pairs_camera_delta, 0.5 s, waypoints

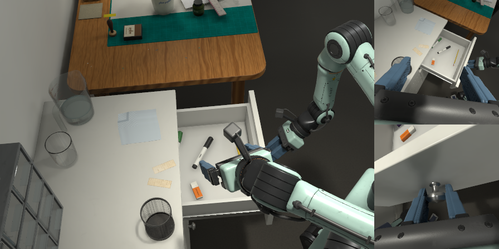R 272 100 1444, -65 63 42, -3 -58 81, 34. L 84 73 902, -26 -12 96, 92 -32 21, 94. Camera 1272, -7 -60 -80

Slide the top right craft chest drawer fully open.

R: position x=+67 y=-6 z=-1 rotation rx=-0.7 ry=+0.1 rz=-0.3 grip=-34 | L: position x=+1 y=+0 z=+0
